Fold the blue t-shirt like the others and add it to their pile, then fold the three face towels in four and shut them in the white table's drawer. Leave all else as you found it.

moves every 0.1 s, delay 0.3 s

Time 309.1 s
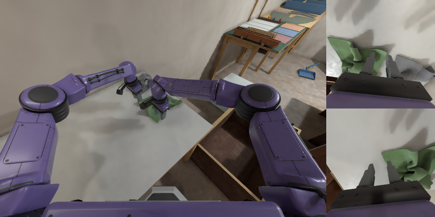C551 R494640350500600499433501575037e565566310 L461640383508599507433501574034e419564307 E500552

hold
R500500500
hold
L500500500
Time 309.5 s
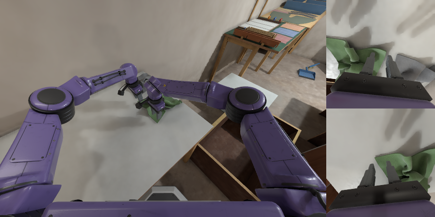C551 R490642352500600500435500576034e560568310 L461642385509599508435500576034e421567307 E500552

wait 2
R500502500 L501502500
R499505500 L501504499
R498509501 L502508499
R498511502 L502510498
R498513502500501500500 L502512498
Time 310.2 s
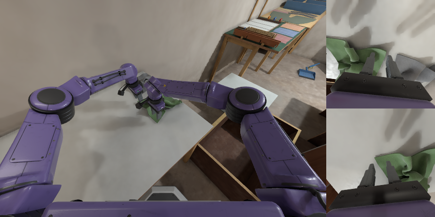C551 R490642352500600500435500576034e560569310 L461642385509599508435500576034e420567307 E500552

R498513502 L502513498
R498513501 L502514498
R498513501 L502513499500501500497
R498511502 L502511499
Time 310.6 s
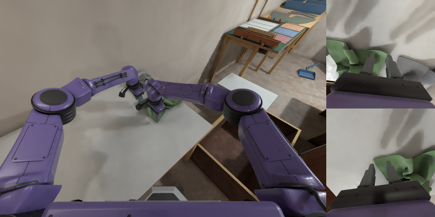C551 R489646353500600500435500576034e559570310 L462646384509599508435500576034e421568308 E500552

R498509502 L502508499
hold
hold
hold
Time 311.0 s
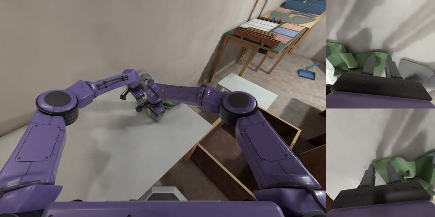C551 R489650353500600500435500576034e557573310 L463650384509599508435500576031e422570308 E500552

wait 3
R500502500 L500503500
R499506500 L500507499
R498508500 L501510499
R498507501 L500509499
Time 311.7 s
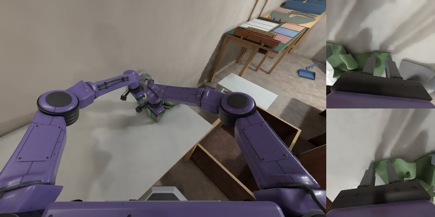C551 R488651353500600500435500576034e557574310 L463651384509599508435500576031e422570308 E500552

R499505501 L500507500
R500504500500500500497 L500505500
R501505500 L500505500
R500505500
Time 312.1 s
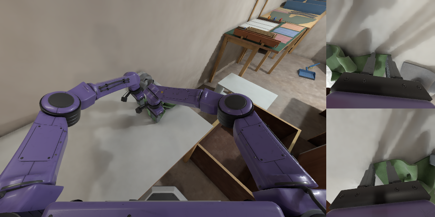C551 R488653354500600500435500576034e556575310 L463653383509599508435500576031e423572308 E500552

L500504500
hold
R500504500500500500495 L500504500499500499495
hold
hold
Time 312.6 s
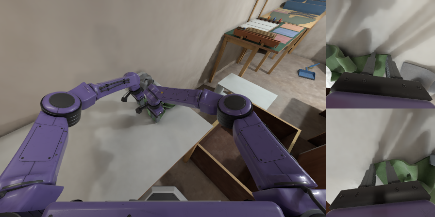C551 R488654354500600500435500576031e556576310 L463654384509599508435499576031e423572309 E500552

hold
R500503500499500500494 L500504500500499500494
hold
hold
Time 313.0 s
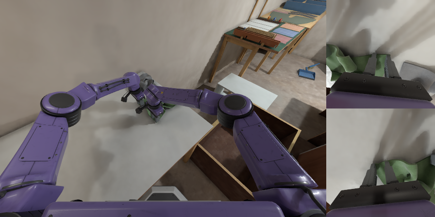C551 R488654354500600501435499576026e556576310 L463654384509599508435500576026e423572309 E500552

R501504500
R501504500499500499495 L500504500499500500494
hold
hold
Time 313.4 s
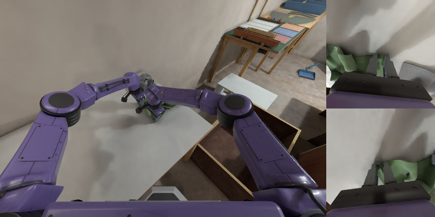C551 R488654354500600500435499576020e556576310 L463654384509599508435499576020e422572309 E500552

R500504501500500500500
R500504501500500500494 L500504500499500500495
hold
hold
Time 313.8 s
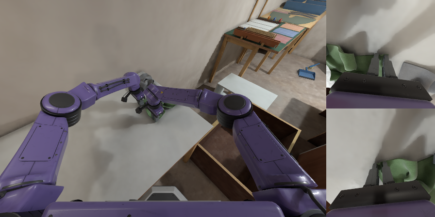C551 R488654354500600500435500576015e555576310 L463654384509599508435500576015e423572309 E500552

hold
R501503500499500500497 L500504500500500499497
R501504500
R501504500500500500503 L500504500500500500503
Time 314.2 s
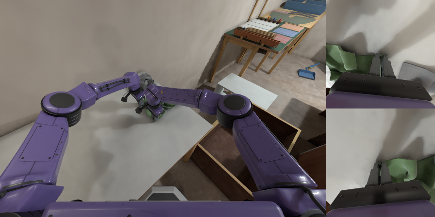C551 R488654354500600500435500576009e555576310 L463654384509599508435500576010e423572309 E500552

hold
R501504501500500500495 L500504500499500500495
hold
hold
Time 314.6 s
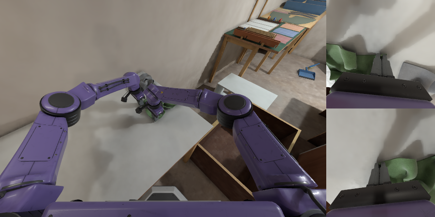C551 R488654354500600500435500576006e556576310 L463654384509599508435500576006e423572309 E500552

hold
hold
hold
hold
